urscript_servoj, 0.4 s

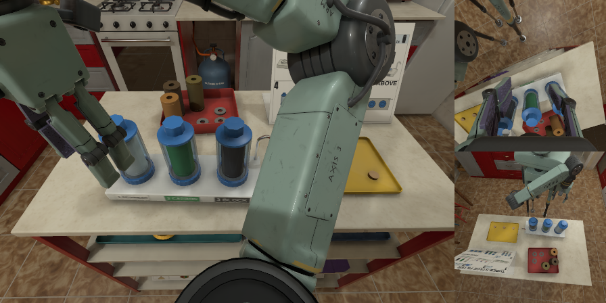R joints 16 119 -40 115 -38 113 136, 356 215 286, 0 0 -100, 18 98 0, 70. Torso joints 605. Base. Head 13 48. Camera 233 17 472, 65 15 -74, 22 -98 0
servoj([0.2709, 2.0810, -0.6952, 2.0112, -0.6596, 1.9805, 2.3660])
rq_move(107)
set_torso([0.605])
set_base([0.000, 0.000, 0.0000])
set_head([0.2211, 0.8379])

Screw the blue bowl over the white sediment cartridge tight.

halt
